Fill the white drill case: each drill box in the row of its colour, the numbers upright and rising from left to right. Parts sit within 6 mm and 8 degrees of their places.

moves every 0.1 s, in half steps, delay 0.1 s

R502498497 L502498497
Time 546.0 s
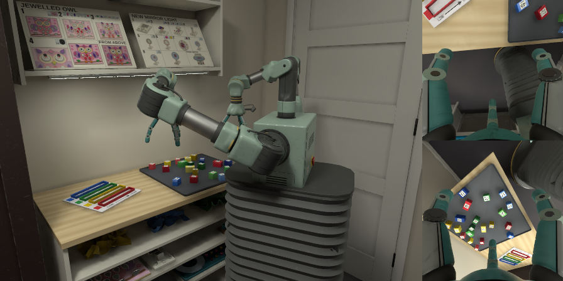C515 R530588629500600500457500410142t500418647i571541647m429541647e598507629 L454576546500600500543500590142t500582647i571459647m429459647e457528477

B500500498
B500501492
R501496498 B501502484
B501503476
R500496497 L500498497 B501504468
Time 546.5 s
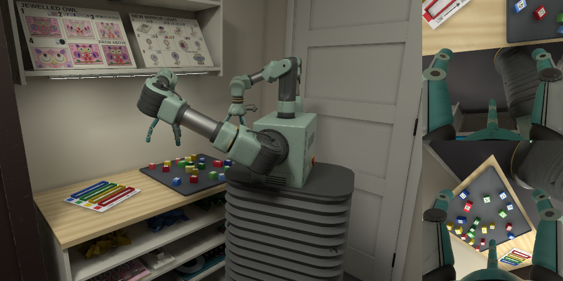C515 R533588630500600500455500411142t500418647i571541647m429541647e600507629 L454576549500600500545500589142t500582647i571459647m429459647e456528479

B502505461
B502505453
B502506446
B503507440
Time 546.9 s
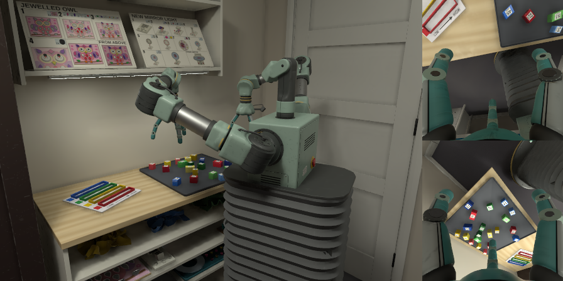C515 R545588632500600500446500416142t500418647i571541647m429541647e612507623 L458576559500600500554500584142t500582647i571459647m429459647e451528490

B503508435
B503508429
B504509424
B504509421
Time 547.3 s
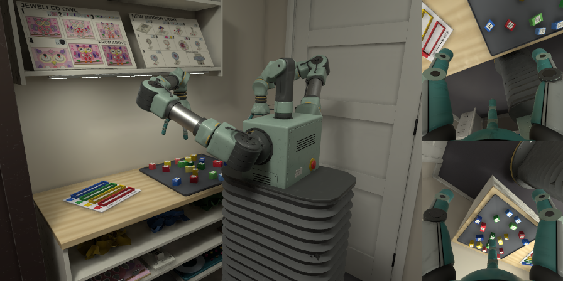C515 R565588632500600500431500427142t500418647i571541647m429541647e629507611 L466576577500600500569500573142t500582647i571459647m429459647e448528510

B504510418
B504510415
B504510413
B504510413
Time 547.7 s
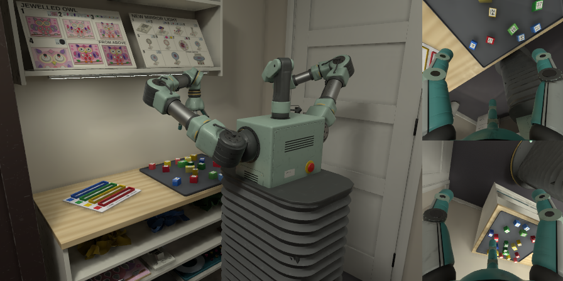C515 R591588627500600500416500446142t500418647i571541647m429541647e648507592 L482576597500600499584500554142t500582647i571459647m429459647e448528536

B504510413
B504510414
B504510415
B504510417
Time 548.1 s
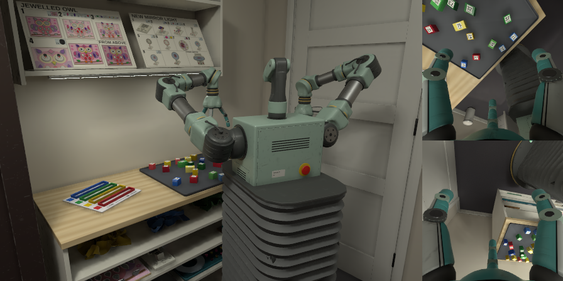C515 R619588613500600500404499471142t500418647i571541647m429541647e665507560 L506576615500600499596500529142t500582647i571459647m429459647e457528569

B504509421
B504509425
B503508429
B503508434
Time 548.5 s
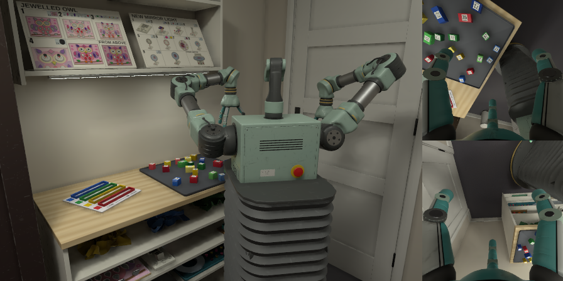C515 R638588597500600500400499494142t500418647i571541647m429541647e671507535 L528576624500600500600500506142t500582647i571459647m429459647e470528590

B503507440
B503506446
B502505453
B502505460
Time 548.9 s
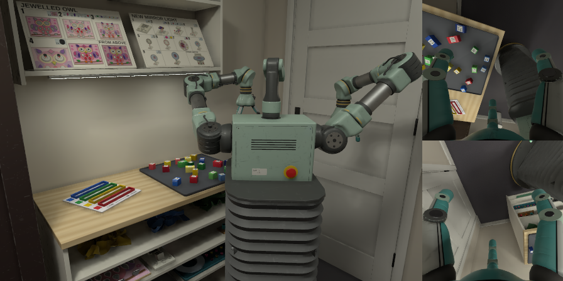C515 R649588582500600500401500511142t500418647i571541647m429541647e672507517 L546576628500600500599500489142t500582647i571459647m429459647e482528603

B501504468
B501503476
B500502484
B500501491
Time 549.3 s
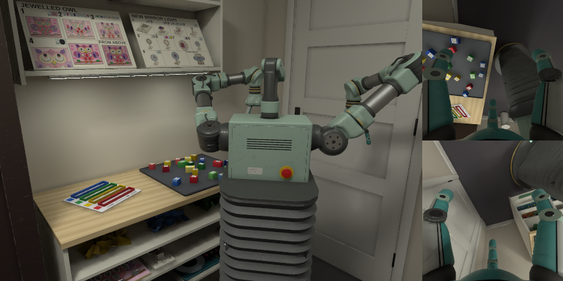C515 R654588574500600500402500519142t500418647i571541647m429541647e671507508 L555576628500600500598500481142t500582647i571459647m429459647e488528609

hold
hold
hold
L490500503500502500500t500494500i495503500m505503500
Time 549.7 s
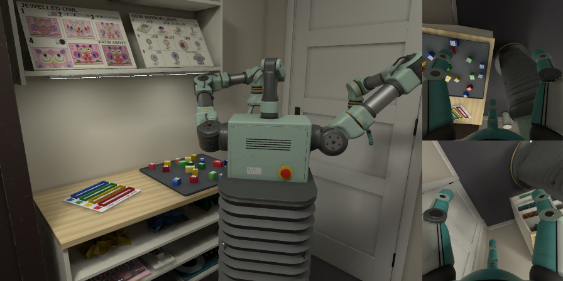C515 R655588573500600500402500520142t500418647i571541647m429541647e671507508 L556576628500600500598500480142t500582647i571459647m429459647e489528609

L481502508t500488500i489506500m511506500
L469512517500506500500t500488500i490506500m510506500
L461526525500508500500t500491500i491505500m509505500
L453540532500508500500t500494500i490506500m510506500
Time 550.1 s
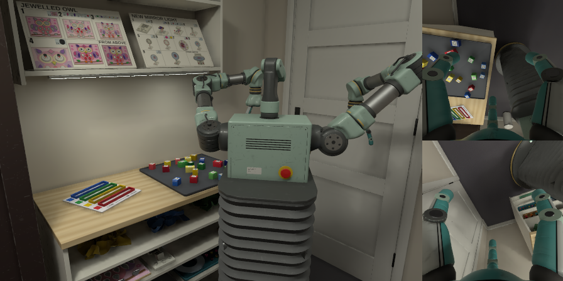C515 R655588573500600500402500520142t500418647i571541647m429541647e671507508 L553578631500600500597500478122t500569647i560466647m440466647e486529609

L448552536500510500500t500495500i490506500m510506500
L444558537501510498500t500495500i491505500m509505500
L442562536501512498500t500493500i490506500m510506500
L442564536500512500500t500493500i490506500m510506500
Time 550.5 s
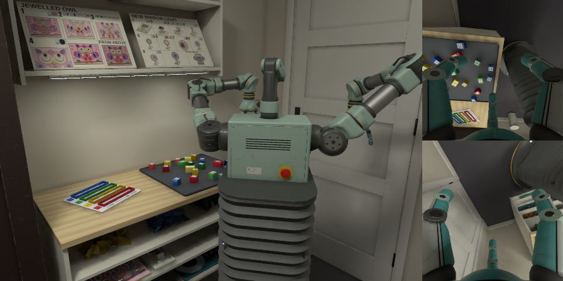C515 R655588573500600500402500520142t500418647i571541647m429541647e671507508 L546586636500600500596500473102t500563647i550471647m450471647e482533610

L442566536500512500500t500492500i490506500m510506500
L444568537500510500500t500492500i490506500m510506500
L444566537500510500500t500491500i490506500m510506500
L444566537500510500500t500491500i489506500m511506500
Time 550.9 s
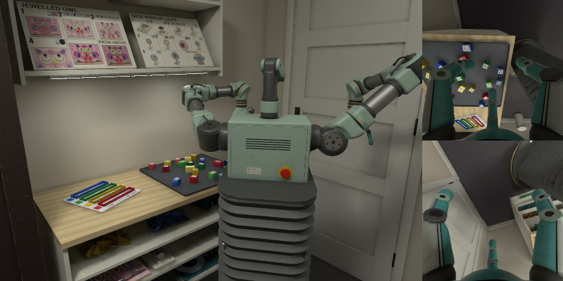C515 R655588573500600500402500520142t500418647i571541647m429541647e671507508 L537596642500600499595500467077t500553647i538478647m462478647e475540611

L444566537502510501500t500490500i491505500m509505500
L445568536503510500500t500488500i495503500m505503500
L448570536501510498500t500488500i497502500m503502500
L448570536500510500500t500497499i497501499m503501499
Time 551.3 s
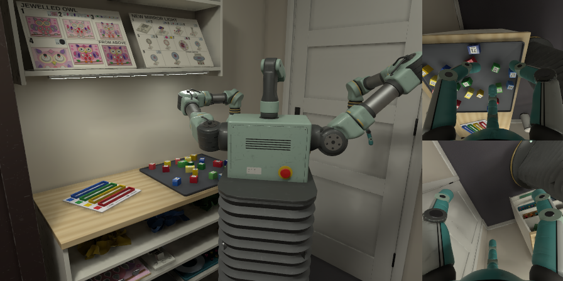C515 R654588573500600500402500520142t500418647i571541647m429541647e671507508 L529607648500600500593500462054t500540647i528484647m472484647e469546612

L448570536500510500500t500493498i488507496m512507496
L448570536500510500500t500496500i499500500m501500500
L449570534500510500500t500492498i493504497m507504497
L455566529501510498500t500484495i485509493m515509493
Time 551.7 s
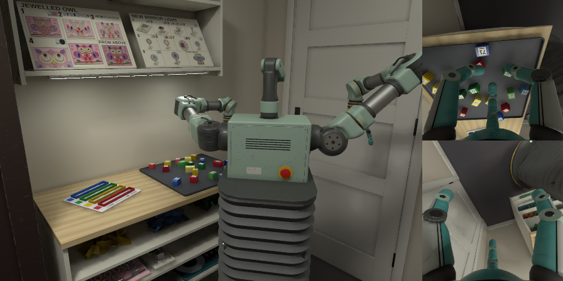C515 R654588573500600500402500520142t500418647i571541647m429541647e671507508 L521618654500600499590500457040t500533646i522487645m478487645e465553612

L461560525503508500500t500499500i504498501m496498501
L469548517t500504502
L479536511502504501500
L488524506
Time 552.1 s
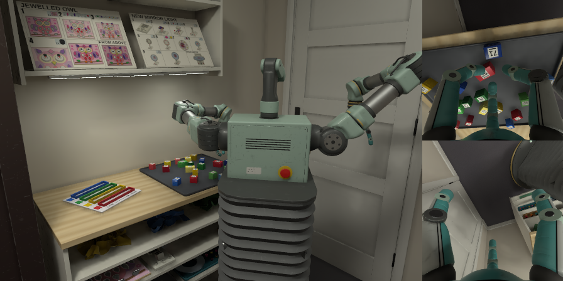C515 R654588573500600500402500520142t500418647i571541647m429541647e671507508 L515628658500600500589500453042t500530646i524486646m476486646e463559612

L493514502500502500500
L497506500
hold
hold
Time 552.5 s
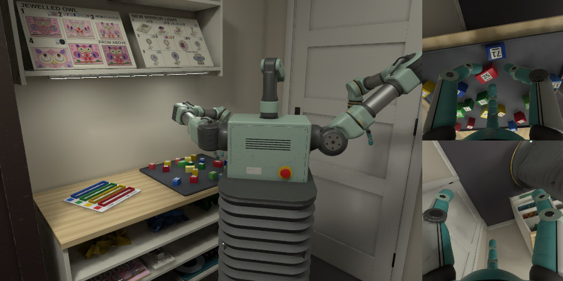C515 R654588573500600500402500520142t500418647i571541647m429541647e671507508 L515630659500600500588500453045t500531646i526485646m474485646e463560612

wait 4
L498496496
hold
hold
L500496497
hold
hold
L488500496500498500500
L479502494500496500500
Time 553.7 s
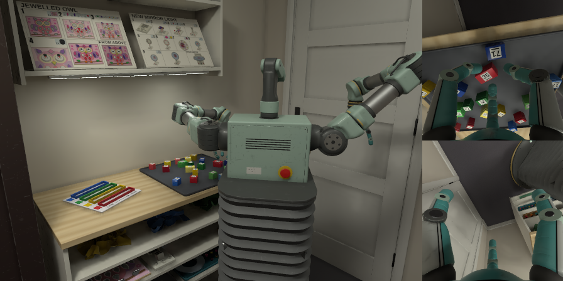C515 R654588573500600500402500520142t500418647i571541647m429541647e671507508 L515630659500600500588500453045t500531646i526485646m474485646e463560612

L470504493500494500500
L469504491500494500500
L475502493500494500500
L482500497
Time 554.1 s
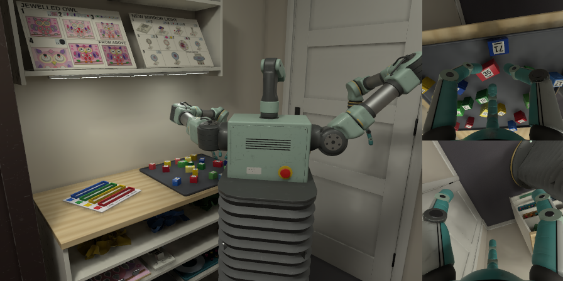C515 R654588573500600500402500520142t500418647i571541647m429541647e671507508 L511631658500600500589500455045t500531646i526485646m474485646e459561610

hold
L494498498
hold
hold
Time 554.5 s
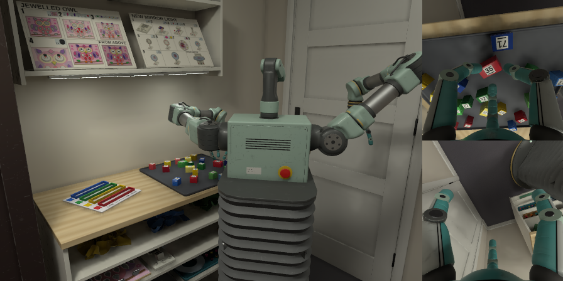C515 R654588573500600500402500520142t500418647i571541647m429541647e671507508 L509631658500600500590500456045t500531646i526485646m474485646e458561610

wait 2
L500514497
L500528497
L498538499
L498536499t500497500i497502500m503502500
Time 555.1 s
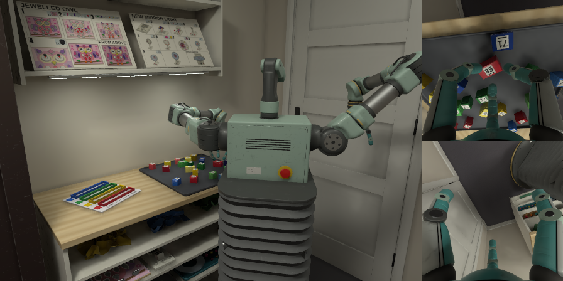C515 R654588573500600500402500520142t500418647i571541647m429541647e671507508 L509634658500600500590500456045t500531646i526485646m474485646e458563610

L498528499t500489500i490506500m510506500
L500520497t500489500
L500510497t500498499i497502499m503502499
Lt500497498i494503497m506503497
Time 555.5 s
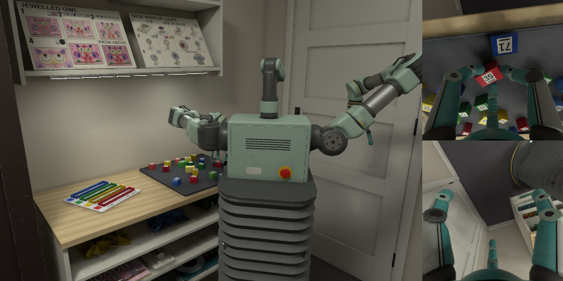C515 R654588573500600500402500520142t500418647i571541647m429541647e671507508 L509638658500600500590500456030t500523647i520489647m480489647e458565610

Lt500494497i490505495m511505495
Lm510505496
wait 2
L498478499
L497454498
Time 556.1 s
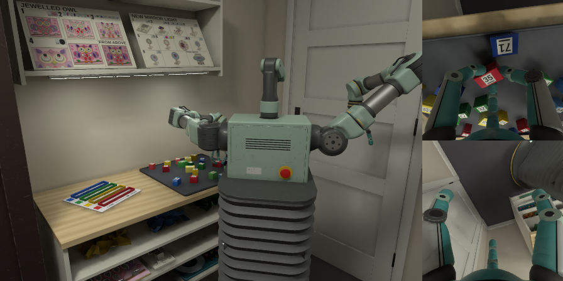C515 R654588573500600500402500520142t500418647i571541647m429541647e671507508 L509639658500600500590500456029t500522645i520489646m480489646e458565610

L492420494501498498500
L481400483501494498500
L444412452500480500500
L405436420500466500500
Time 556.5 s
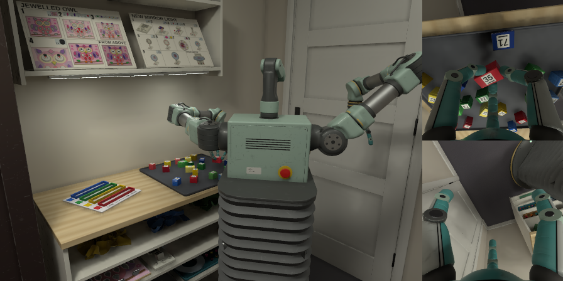C515 R654588573500600500402500520142t500418647i571541647m429541647e671507508 L508630657500600500590500457029t500522645i520489646m480489646e457560609

L371464396500454500500
L356478382500450500500
L351488379500448500500
L352492377498446499500
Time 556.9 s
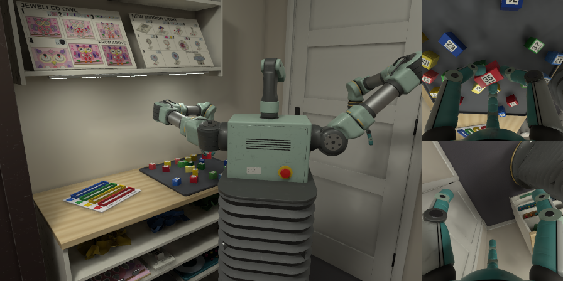C515 R654588573500600500402500520142t500418647i571541647m429541647e671507508 L488621642500600501598500480029t500522645i520489646m480489646e433557592

L352494377497446500500
L352496377497446500500
L352498377499446502500i490504496m510503496
L352500377499446502500
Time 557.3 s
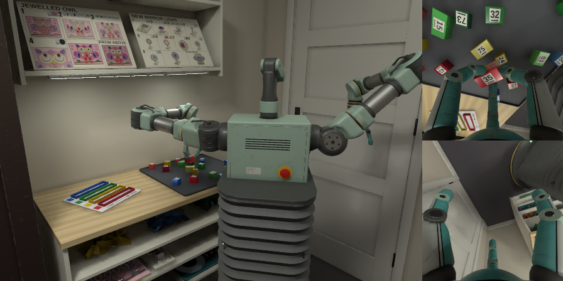C515 R654588573500600500402500520142t500418647i571541647m429541647e671507508 L468621626501600501600499505029t500522645i520489646m480489646e419561575

L352500377500446500500
L352502377498448499500
L352504377497446500500
L352504377497446500500
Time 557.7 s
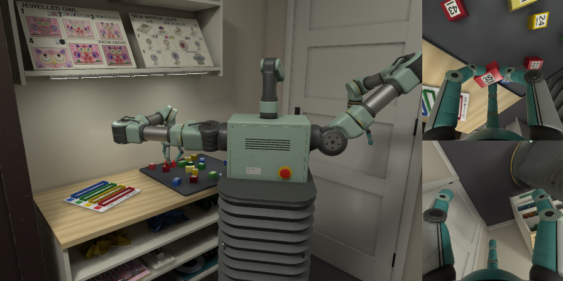C515 R654588573500600500402500520142t500418647i571541647m429541647e671507508 L442621605501600501593499536029t500522645i520489646m481489646e406573541

L352506377499446502500e499544340
L352506377499446502500e509534350
L351508376499448502500e517526359
L354510378499448502500e522516376
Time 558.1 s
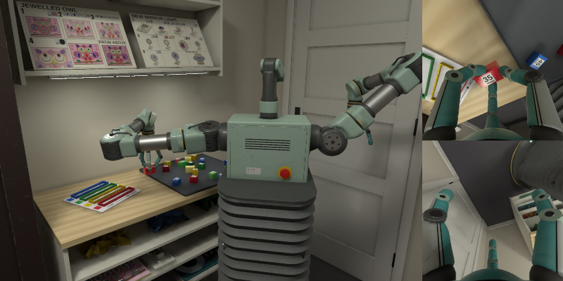C515 R654588573500600500402500520142t500418647i571541647m429541647e671507508 L419623587501600501579499562029t500522645i520489646m481489646e407579516

L362512387499452502500e523508394
L380514400499456502500e522502416
L405514420499466502500e518504441
L431514439499474502500
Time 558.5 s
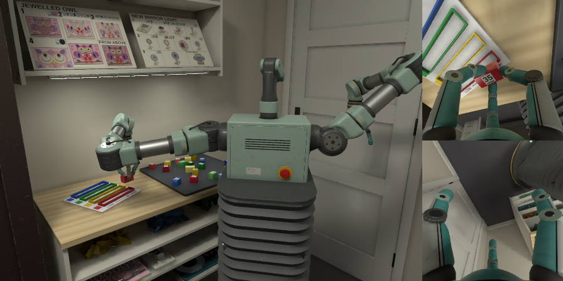C515 R654588573500600500402500520142t500418647i571541647m429541647e671507508 L398625570501600501561499580029t500522645i520489646m481489646e410580501

L455512460499484502500
L474508478i489503496
L489504489
L495502494
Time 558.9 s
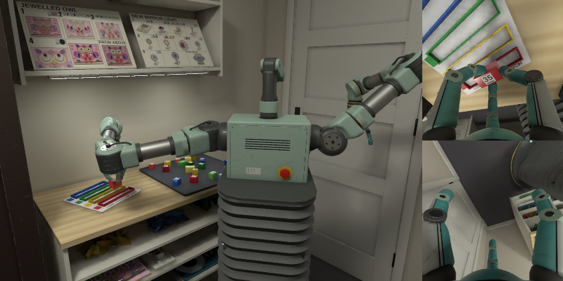C515 R654588573500600500402500520142t500418647i571541647m429541647e671507508 L391627564501600500553499585029t500522645i520489646m481489646e411581498

hold
hold
hold
hold
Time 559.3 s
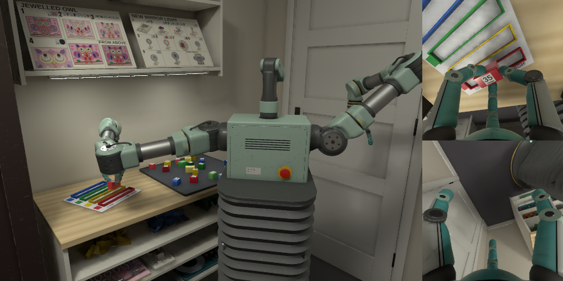C515 R654588573500600500402500520142t500418647i571541647m429541647e671507508 L390628564501600500553500585029t500522645i520489646m480489646e411581498

hold
hold
L503496500
hold
hold
L503496500
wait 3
L509494489500496500500
L515492481499494502500
